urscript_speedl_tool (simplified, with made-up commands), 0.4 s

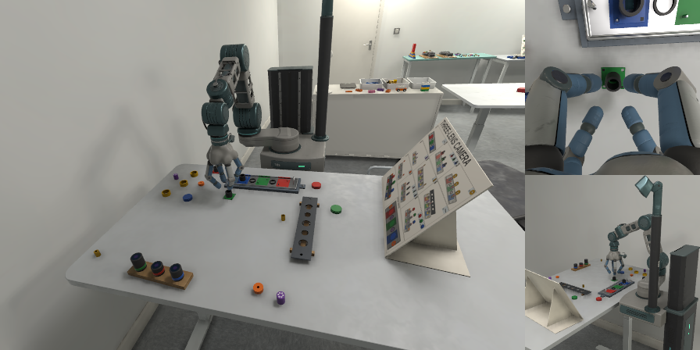R -169 499 793, -1 100 0, 48 0 -88, 43, tips 0 -31 158, 31 0 157, 0 31 157, -31 0 157. Base. Camera 568, -3 52 86, 100 7 0

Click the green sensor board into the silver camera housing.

speedl(in_tool([0.004, 0.000, 0.084, 0.00, 0.00, 0.00]), a=5)
rq_move(186)
set_thumb([0.000, 0.000, 0.000])
set_index([0.000, 0.000, 0.000])
set_middle([0.000, 0.000, 0.000])
set_ring([0.000, 0.000, 0.000])
set_base([0.000, 0.000, 0.000])
